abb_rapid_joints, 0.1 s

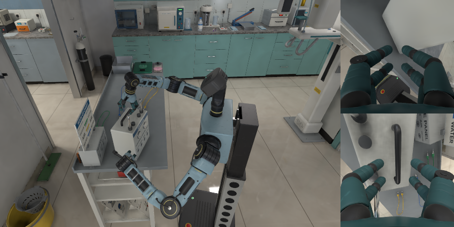R joints 103 11 -73 61 -101 104 -129, 588 -60 1170, 26 -2 -97, 96 -5 26, 45, tips 19 -30 131, 19 31 131, -19 31 131, -19 -31 131. L joints 31 47 -29 103 -96 67 -84, 531 149 959, 30 -68 -67, -47 -71 52, 15, tips 19 15 131, 19 -16 131, -19 -16 131, -19 16 131. Torso joints 706. Base. Camera 88 916 1928, 18 -78 -60, -98 -22 -1
T_ROB_R: MoveAbsJ [103.0,11.0,-72.9,61.2,-100.7,104.1,-128.6], vmax, fine, tool0;
T_ROB_R: g_MoveTo 44.5;
T_ROB_R: Set_thumb [18.6,-30.2,131.2];
T_ROB_R: Set_index [18.6,30.6,131.4];
T_ROB_R: Set_middle [-18.6,30.6,131.4];
T_ROB_R: Set_ring [-18.6,-30.6,131.4];
T_ROB_L: MoveAbsJ [31.4,46.8,-28.7,102.7,-95.5,67.3,-83.9], vmax, fine, tool0;
T_ROB_L: g_MoveTo 14.5;
T_ROB_L: Set_thumb [18.6,15.0,131.2];
T_ROB_L: Set_index [18.6,-15.8,131.1];
T_ROB_L: Set_middle [-18.6,-15.8,131.1];
T_ROB_L: Set_ring [-18.6,15.7,131.1];
Set_torso [705.8];
Set_base [0.0,0.0,0.0];

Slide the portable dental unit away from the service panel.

T_ROB_R: MoveAbsJ [103.0,11.0,-72.8,61.4,-100.6,104.2,-128.5], vmax, fine, tool0;
T_ROB_R: g_MoveTo 44.8;
T_ROB_R: Set_thumb [18.6,-30.4,131.2];
T_ROB_R: Set_index [18.6,30.9,131.5];
T_ROB_R: Set_middle [-18.6,30.9,131.5];
T_ROB_R: Set_ring [-18.6,-30.8,131.5];
T_ROB_L: MoveAbsJ [40.1,34.8,-31.5,78.3,-85.4,77.2,-84.1], vmax, fine, tool0;
T_ROB_L: g_MoveTo 15.0;
T_ROB_L: Set_thumb [18.6,15.3,131.3];
T_ROB_L: Set_index [18.6,-16.0,131.4];
T_ROB_L: Set_middle [-18.6,-16.0,131.4];
T_ROB_L: Set_ring [-18.6,16.0,131.4];
